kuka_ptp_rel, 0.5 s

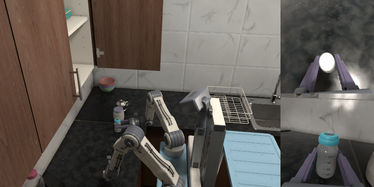R joints 62 62 104 103 81 14, 710 -494 69, 97 23 -9, 24 -97 0, 50. L joints -14 34 129 108 30 27, 674 -28 35, 28 -55 -78, -89 -46 0, 39. Torso joints 700. Camera 333 1096 1305, 11 -86 -51, -99 -12 0

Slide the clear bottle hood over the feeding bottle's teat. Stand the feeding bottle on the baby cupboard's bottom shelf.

R: PTP_REL {A1 -6.74, A2 -4.91, A3 13.70, A4 -1.92, A5 2.30, A6 -8.42}
R: GRIP(39.7)
L: PTP_REL {A1 -5.30, A2 -8.72, A3 -4.79, A4 -22.50, A5 -2.43, A6 28.90}
L: GRIP(30.6)
